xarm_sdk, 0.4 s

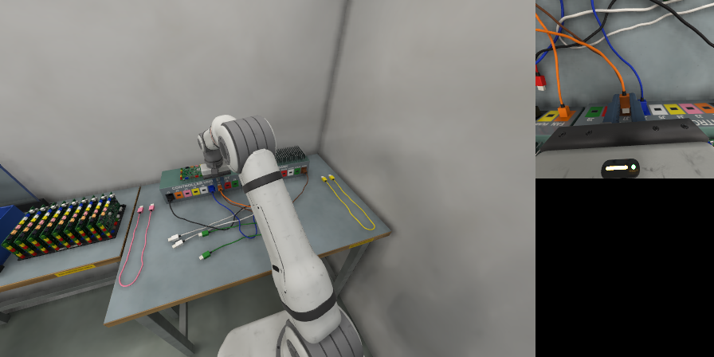R 668 140 78, -1 -1 -100, -5 100 -1, 17. Base. Camera 5 125 644, 74 -23 -64, -30 -96 0
arm.set_servo_cartesian([667.9, 139.5, 77.6, -179.6, -0.4, -176.9])
arm.set_gripper_position(129)
base.move(0.0, 0.0, 0.0)

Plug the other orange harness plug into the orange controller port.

arm.set_servo_cartesian([671.5, 259.9, 77.9, -180.2, -0.2, -178.7])
arm.set_gripper_position(0)
base.move(0.1, 0.0, 0.0)
